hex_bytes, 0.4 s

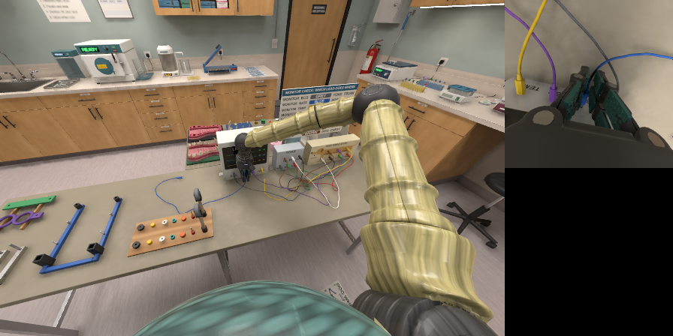R -41 654 656, -1 100 5, -97 0 -25, 12. Base. Head -16 42. Camera 1515, 0 67 74, 100 0 0

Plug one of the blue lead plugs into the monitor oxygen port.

7D37FA804800800800FF7800800800800800
